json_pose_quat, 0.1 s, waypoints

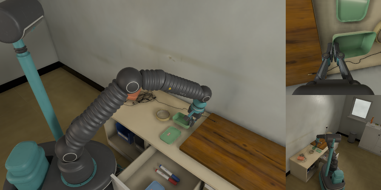R 662 201 448, -12 12 -98, -70 69 18, 1. Camera 399 -596 1282, 0 79 -61, 100 -4 -4
{"arm": {"position": [0.662, 0.201, 0.448], "rotation": [0.034, 0.383, -0.920, -0.081], "gripper": 0.001}}

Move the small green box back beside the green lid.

{"arm": {"position": [0.662, 0.201, 0.436], "rotation": [0.033, 0.382, -0.920, -0.081], "gripper": 0.000}}
